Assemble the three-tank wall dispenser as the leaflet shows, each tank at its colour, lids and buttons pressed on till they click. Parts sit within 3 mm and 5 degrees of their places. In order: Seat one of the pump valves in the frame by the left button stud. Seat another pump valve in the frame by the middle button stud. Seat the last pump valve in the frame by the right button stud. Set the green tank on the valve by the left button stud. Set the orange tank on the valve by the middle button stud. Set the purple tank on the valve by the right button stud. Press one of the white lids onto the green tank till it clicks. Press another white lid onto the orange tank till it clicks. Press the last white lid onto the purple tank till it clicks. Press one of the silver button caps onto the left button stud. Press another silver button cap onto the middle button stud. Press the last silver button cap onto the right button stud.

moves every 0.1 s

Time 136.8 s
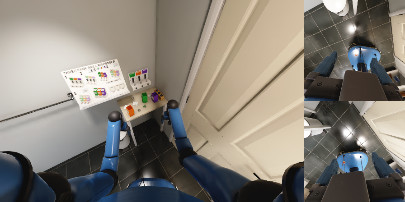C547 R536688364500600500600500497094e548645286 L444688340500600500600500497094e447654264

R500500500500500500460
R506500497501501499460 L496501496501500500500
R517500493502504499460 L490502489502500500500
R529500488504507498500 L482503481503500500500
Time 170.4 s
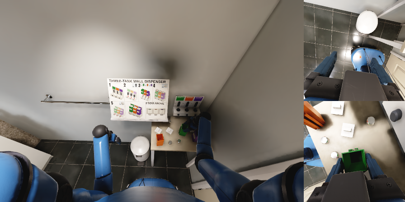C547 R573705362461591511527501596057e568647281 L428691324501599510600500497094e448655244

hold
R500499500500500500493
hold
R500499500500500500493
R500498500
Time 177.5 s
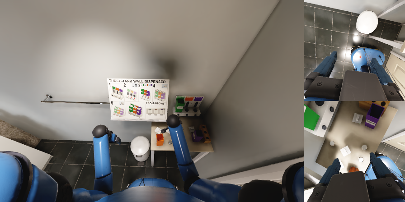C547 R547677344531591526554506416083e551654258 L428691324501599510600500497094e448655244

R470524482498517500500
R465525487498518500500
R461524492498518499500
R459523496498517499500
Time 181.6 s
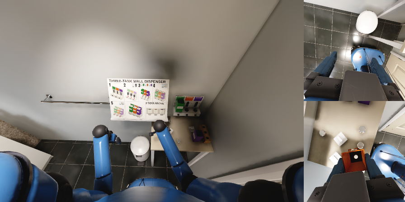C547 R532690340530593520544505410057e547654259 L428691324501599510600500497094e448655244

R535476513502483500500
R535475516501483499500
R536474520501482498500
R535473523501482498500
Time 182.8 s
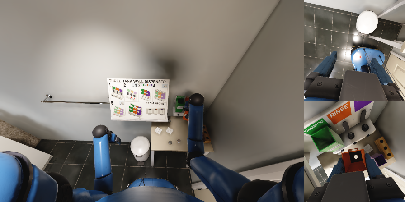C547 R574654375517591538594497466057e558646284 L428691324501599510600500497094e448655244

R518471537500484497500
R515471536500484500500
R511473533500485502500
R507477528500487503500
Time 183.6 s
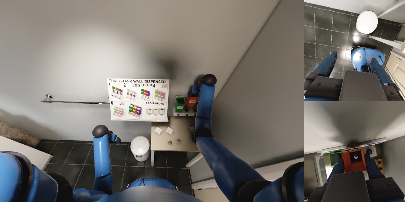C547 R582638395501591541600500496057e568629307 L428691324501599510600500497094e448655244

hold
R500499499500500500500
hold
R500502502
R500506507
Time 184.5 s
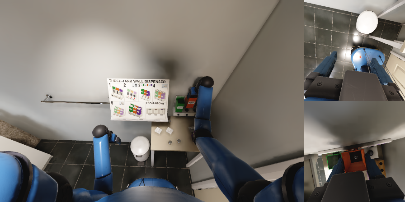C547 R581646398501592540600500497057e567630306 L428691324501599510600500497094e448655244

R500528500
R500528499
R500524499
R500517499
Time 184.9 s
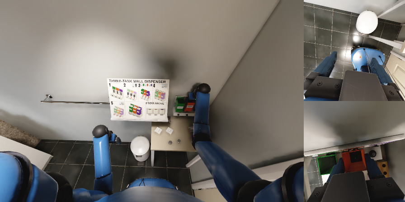C547 R581658397501592540600500497057e566634301 L428691324501599510600500497094e448655244

R500511499
hold
hold
hold
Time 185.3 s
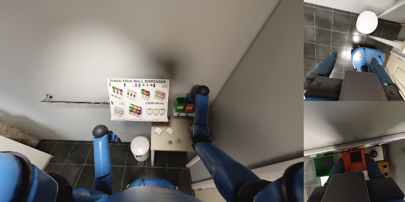C547 R582660397501591540600500497057e566635300 L428692324501599510600500497094e448655244

hold
R500501500500500500510
hold
hold
hold
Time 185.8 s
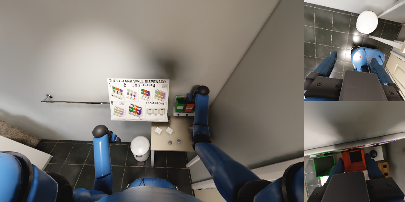C547 R581660397501591540600500497065e566635300 L428691324501599510600500497094e448655244

hold
hold
R500493498
R499483495
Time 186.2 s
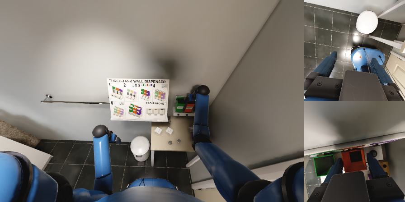C547 R581659397501591540600500497067e566635300 L428691324501599510600500497094e448655244

R500480494500502500516
R500484494499505500500
R501489493498509501500
R502492490498514501500
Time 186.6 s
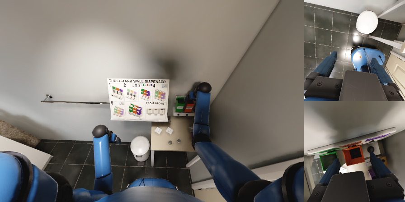C547 R582652394505592539599501487083e566634301 L428691324501599510600500497094e448655244

R503495486498517501500
R504498483499518501500
R506500481500518500500
R506503479500518500500
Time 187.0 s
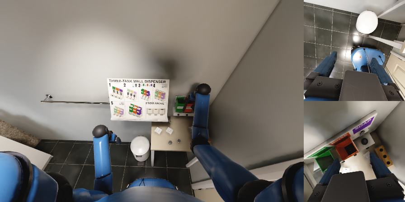C547 R584652386514593535592501460083e564637298 L428691324501599510600500497094e448655244

R506505479500518500500
R507507479500518500500
R507510479501517499500
R508513479501517499500
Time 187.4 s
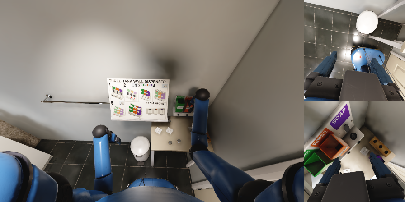C547 R587656376524592531577502437083e563642291 L428691324501599510600500497094e448655244

R508515478501518500500
R508517479500518500500
R509521479500518500500
R509524480500518500500
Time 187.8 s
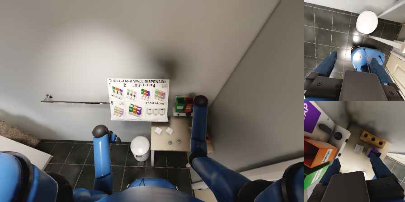C547 R591664367531592524557502418083e561646284 L428691324501599510600500497094e448655244

R509526481499518499500
R509527481499518499500
R509529481499518500500
R510529481499517500500
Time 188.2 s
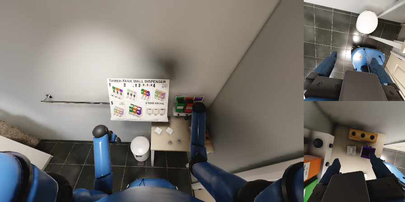C547 R595677359537592513532501405083e561649277 L428691324501599510600500497094e448655244

R510530480499517499500
R510530480500518499500
R508529481500517500500
R507525484500514500500
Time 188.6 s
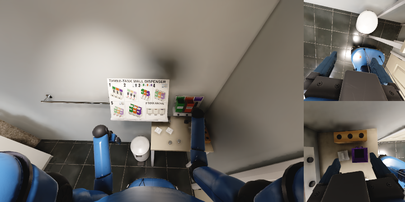C547 R599690350540592502506500400083e560651272 L428691324501599510600500497094e448655244

R506520488500511499500
R504513492500508499500
R502507495500505500500
hold
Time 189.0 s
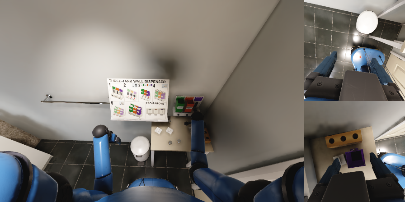C547 R601695347540591498495500400083e561651271 L428691324501599510600500497094e448655244

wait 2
R500500500
R500501500
R500509500
R500518500
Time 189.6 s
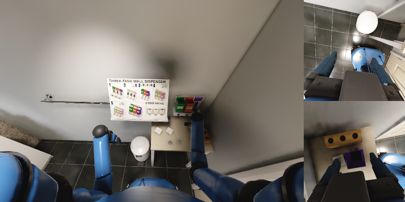C547 R601698347540591498495500400083e561651270 L428691324501599510600500497094e448655244

R500522499
R500520499
R500512500
hold
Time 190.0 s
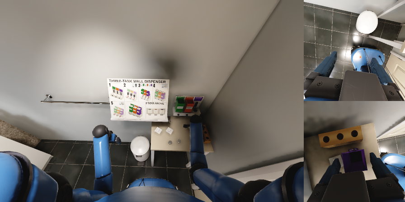C547 R601705347540591498495500400083e560651270 L428691324501599510600500497094e448655244

hold
R500500500500500500493
hold
hold
hold
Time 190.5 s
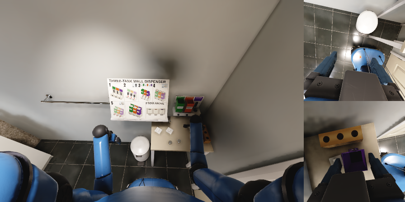C547 R601705347540591498495500400076e560651270 L428691324501599510600500497094e448655244

R500499499500500500493
hold
R500500500500500500493
hold
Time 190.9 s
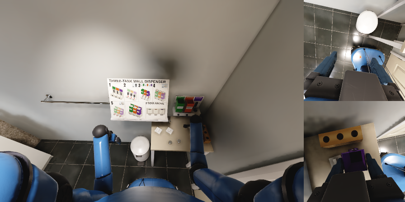C547 R601705347540591498495500400062e560651270 L428691324501599510600500497094e448655244

R500500500500500500493
hold
R500500500500500500493
hold
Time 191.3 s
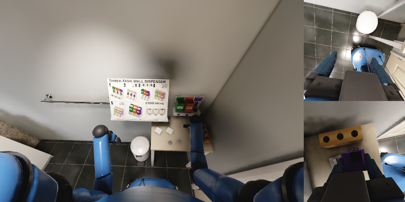C547 R601705347540591498495500400057e560651270 L428691324501599510600500497094e448655244

R500498500500499500493
R500491500
R500484500500498500500
R500480503499492501500
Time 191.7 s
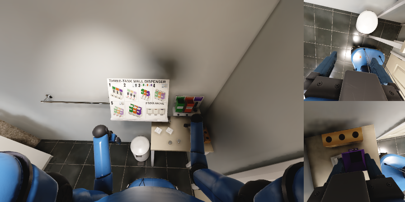C547 R601700347540592499499500400057e560651269 L428691324501599510600500497094e448655244

R500479506499486501500
R500478509500483501500
R501478511501482500500
R501477514501482499500
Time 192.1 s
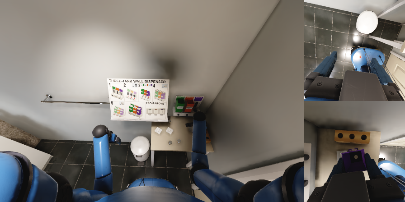C547 R601691352538592510525500403057e561651269 L428691324501599510600500497094e448655244

R501476515500482499500
R501475516500481500500
R500475517500481500500
R500474518500482499500
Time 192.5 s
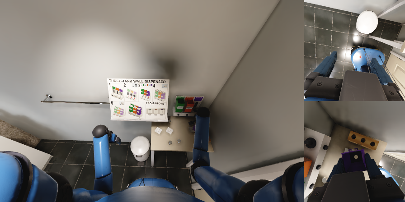C547 R601680359534592520552500414057e562650272 L428691324501599510600500497094e448655244

R501474519500482500500
R501474520500482500500
R500474520500482500500
R500474520500482501500
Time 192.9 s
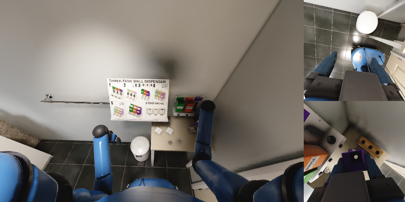C547 R601668368527592529574500432057e565647280 L428691324501599510600500497094e448655244

R500473521501481501500
R500473522501481500500
R500473523500482500500
R500472524500482500500
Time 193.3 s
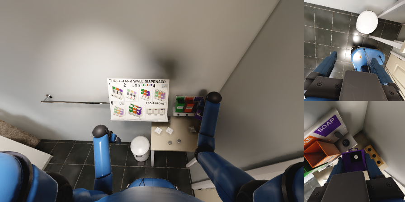C547 R601656378517592536590500456057e569642289 L428691324501599510600500497094e448655244

R499472525500482500500
R499472526501481500500
R500473525501482499500
R500475521501484499500
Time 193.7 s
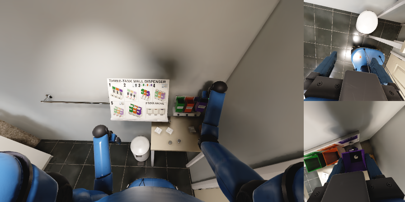C547 R601644389507592540599500483057e574633300 L428691324501599510600500497094e448655244

R500478518501486500500
R500484514500490500500
R500489509500494500500
R499495504501497500500
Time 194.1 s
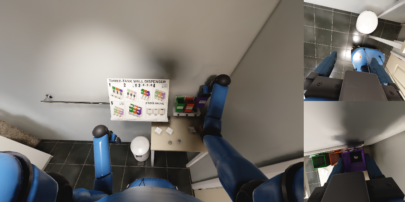C547 R601638395502591541600500496057e577627307 L428691324501599510600500497094e448655244

hold
R500499499500500500500
hold
R500500500
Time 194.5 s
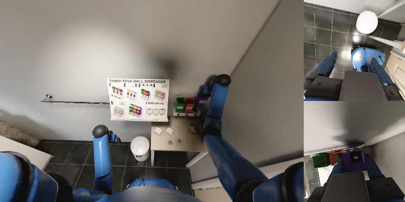C547 R601638395501591541600500497057e577627307 L428691324501599510600500497094e448655244

R500504505
R500508509499500500500
R500513506
R500519501
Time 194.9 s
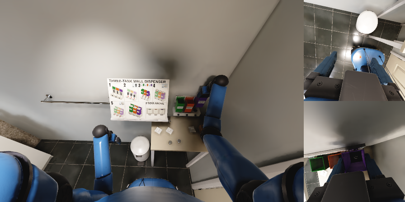C547 R601643397501592540600500497057e577626308 L428691324501599510600500497094e448655244

R500524500
R500527500
R500527499
R500526499
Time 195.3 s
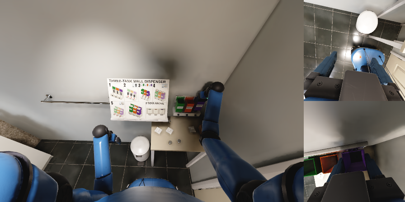C547 R601655397501592540600500497057e576630304 L428691324501599510600500497094e448655244

R500521499
R500514499
R500506499
R500502499
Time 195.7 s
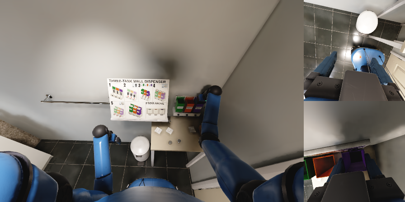C547 R601660397501592540600500497057e575632302 L428691324501599510600500497094e448655244

hold
hold
R500500500500500500510
hold
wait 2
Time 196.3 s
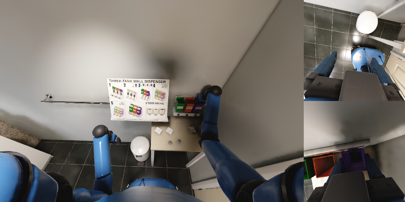C547 R601660397501592540600500497064e575632302 L428691324501599510600500497094e448655244

hold
hold
R500493498
R500483495
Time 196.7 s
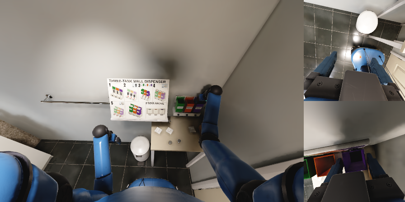C547 R601658396501592540600500497067e575632302 L428691324501599510600500497094e448655244

R499479491500502500493
R499483488501505501500
R496490482503509502500
R492496474505513502500
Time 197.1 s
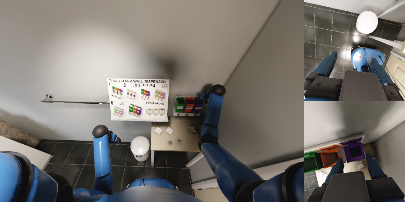C547 R600652389504590543599502486060e574635299 L428692324501599510600500497094e448655244

R486503468506515503493
R480510465507516503493
R474517466507514503493
R470523469507512503493
